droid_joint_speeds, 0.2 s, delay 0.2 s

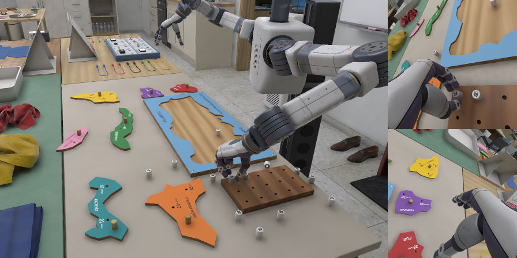R joints 102 62 -75 121 -104 89 -122, 500 -241 229, 0 0 -100, 100 0 0, 96, tips 15 -12 123, 21 106 124, 4 106 125, -13 107 122, -28 104 102. L joints 64 118 -86 98 141 -58 -80, 286 580 41, 0 -3 -100, -77 64 -2, 19, tips 15 -30 124, 24 -63 125, 7 -64 125, -10 -43 56, -22 -41 51. Torso joints 561. Base. Camera 410 1294 549, -2 -89 -46, -100 2 1

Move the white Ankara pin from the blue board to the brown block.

[0.00, 0.01, 0.00, 0.00, 0.00, 0.00, 0.00, 0.00, 0.000, 0.000, 0.000, 0.000, 0.000, 0.000, 0.000, 0.000, 0.000, 0.000, 0.000, 0.000, 0.000, 0.000, 0.000, 0.00, 0.01, 0.00, 0.01, 0.00, 0.00, 0.00, 0.77, 0.000, 0.005, 0.005, 0.000, 0.000, 0.000, 0.000, 0.000, 0.000, 0.000, 0.011, 0.025, 0.000, 0.000, 0.000, 0.000, 0.000, 0.000, 0.00]
